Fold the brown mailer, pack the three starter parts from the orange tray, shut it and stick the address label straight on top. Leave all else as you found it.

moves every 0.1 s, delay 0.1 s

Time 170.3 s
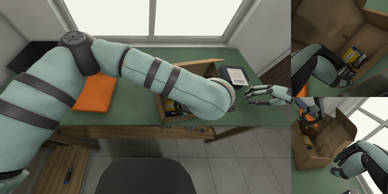C559 R597586299467591526430458557013t513527604i518552606m503552605e627581209 L538597297501599486512486402025t513491605i518453606m502453606e468540298 E500545

L526503529513514498500
L525503530514514498500
L524505529514514499500t499481497i498512494m502509495
L522508526513513499500
L513519521508509499500
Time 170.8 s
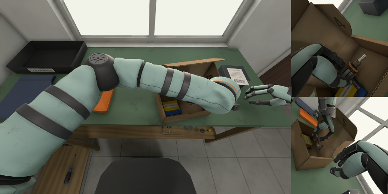C559 R597586299467591526430458557013t513527604i518552606m503552605e628581209 L552601313500600509487509401025t512491604i517454605m504454605e474551294 E500545

L503531515i500510496m500508496
L498535511e502513497
L496534508501500499500e503507497
L497526504
L497517501t502480498
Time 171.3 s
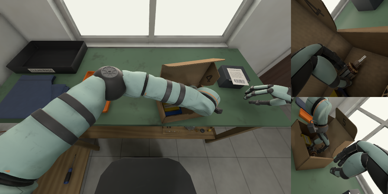C559 R597586299467591526430458557013t513527604i518552606m503552605e627581209 L553619319501599512484512402025t511492604i518454605m503454605e476558293 E500545

L498507500
L498503499t501485498i499508497m500506497
L498503500500500500500t500495500i500503499m500502499
Lt500501500i500499500m500499500
Lt500501500i500499500m500499500
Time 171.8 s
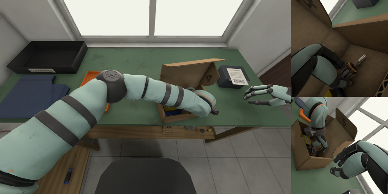C559 R597586300467591526430458557013t513527604i518552606m503552605e627581209 L553621320501599512484512402027t511493604i518453605m503453605e476559293 E500545

Lt500502500i500498500m500498500
Lt500502500i500498500m500498500
Lt500505500i500492500m500492500
Lt501507500i500481500m500482500
Li500479500
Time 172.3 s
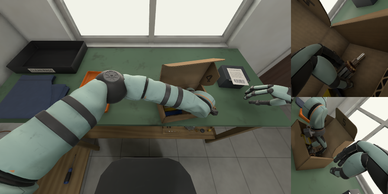C559 R597586299467591526430458557013t513527604i518552606m503552605e628581209 L553621320501599512484512402035t511496604i518448605m503448605e476560292 E500545

Lt501502500m500485500
Lt501498500
Lt500496500
Lt500495500m500497500
Lt500495500
Lt500495500m501498500
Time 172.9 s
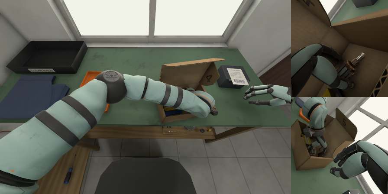C559 R597586299467591526430458557013t513527604i518552606m503552605e627581209 L553621320501599512484512402053t512496604i518429605m503430605e476560292 E500545

hold
hold
hold
hold
hold
Lm499500500e498512498
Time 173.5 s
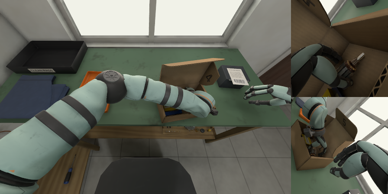C559 R597586299467591526430458557013t513527604i518552606m503552605e627581209 L553621320501599512484512402051t513493604i518429605m504429605e476560292 E500545

Le497520497
L499488497498495500500e503504498
L500472496496488500500e513478499
L501463494495484500500e518464497
L501462492494482500500e517472495
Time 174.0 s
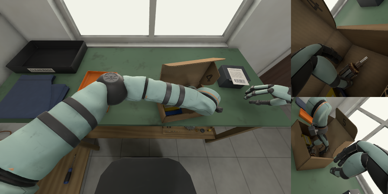C559 R597586299467591526430458557013t513527604i518552606m503552605e628581208 L553613318500600508496508400050t513492604i518429605m503429605e479555291 E500545

L497466488494484500500e511478496
L490471483493488500500t500499500i499501500m500501500e502475501
L480478476492493499500t500493500i499505500m500507500e490466507
L470487468490497499500t500495500m500510500e477469512
L464491463490499499500t500495500i500505500m500505500
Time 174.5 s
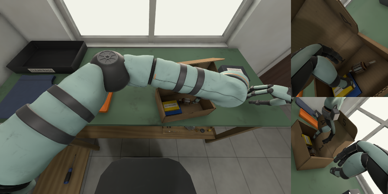C559 R596586299467591526430458557013t513527604i518552606m503552605e627581209 L549599310501600496518496402048t513491604i518430605m503430605e478543293 E500545

L463492462490500499500t500496500i500505500m500505500
L460494468491500499500t500496500i500505500
L456496476494500500500t500496500i500504500
L452497484496500501500t500499500i500501500e464492508
L451497489498500501500t500492499i500505499m500504499e461495507
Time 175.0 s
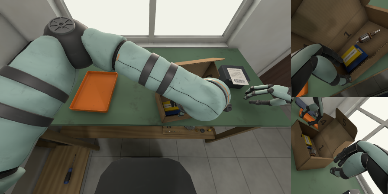C559 R597586299467591526430458557013t513527604i518552606m503552605e628581209 L529596292504598482519481404033t513484604i517438605m503439605e461532299 E500545

L457496496501501496500t500498500i500501500m500501500
L467495502505502491500t500494499i500504499m500502499
L474492507507503487500t500502500i500498500m500498500
L479491509508504485500
L484491513508504485500e453530497
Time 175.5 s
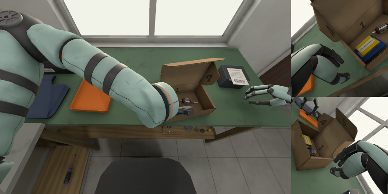C559 R597586299467591526430458557013t513527604i518552606m503552605e628581209 L509593292516598487514485402025t513479604i517442605m503441605e437532301 E500545

L488490518508503485500e455536493
L495490528509503485500
L504489538509503486500
L506492530507502490500
L502496513
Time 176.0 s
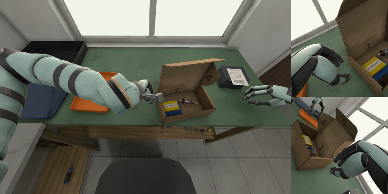C559 R597586300467591527430458557013t513527604i518552606m503552605e628582209 L506588308544590501504499400030t513482604i517439605m503439605e414550297 E500545

hold
hold
hold
hold
L508499497
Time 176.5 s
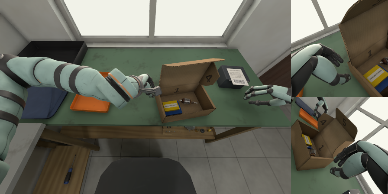C559 R597586300467591526430458557013t513527604i518552606m503552605e628581209 L507587310546589503504501400030t513482604i517439605m503439605e414550297 E500545

L516498495
L517498495500500499500
L516498496
L515498498
L513498499
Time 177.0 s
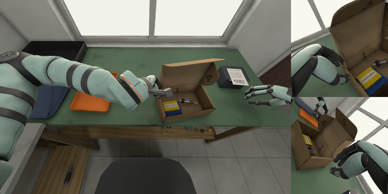C559 R597586300467591526430458557013t513527604i518552606m503552605e628581209 L515587308546589502504501400030t513482604i517439605m503439605e424551300 E500545

L507498499
L500499499i501501501
L491499499
L483498497499500501500
L485495492498500504500
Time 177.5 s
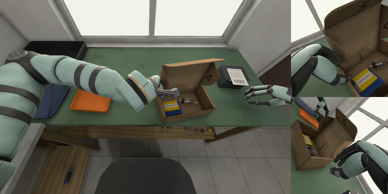C559 R597586300467591526430458557013t513527604i518552606m503552605e628581209 L515587308546589502504500400030t513482604i518440606m503439605e422550299 E500545

L492492485497499507500
L500489477495498511500
L505486472493498514500
L507485470492498515500
L506486472493498515500
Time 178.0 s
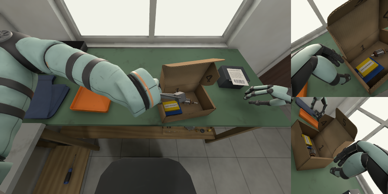C559 R597586300467591526430458557013t513527604i518552606m503552605e628581209 L513583299532595496507494400030t513482604i518440606m503439605e431537301 E500545

L503490482496499509500
L500496493498500503500
L498499499
hold
hold
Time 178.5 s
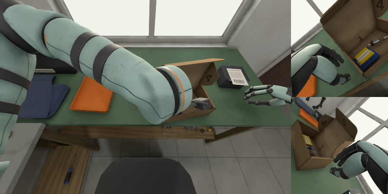C559 R597586300467591526430458557013t513527604i518552606m503552605e628581209 L515580291518598489510488401030t513482604i518440606m503439605e440525300 E500545

hold
B499497501
B497488505
B493476511
B490464517
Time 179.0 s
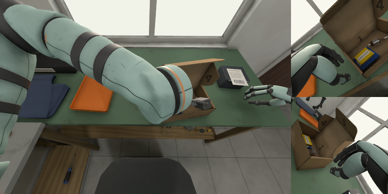C559 R598586299468591526429458557013t513527604i518552606m503552605e631581208 L515580291519598489510487401030t513482604i518440606m503439605e444525298 E500545

B488454521
B486446524
B485442526
B484441526
B485442525
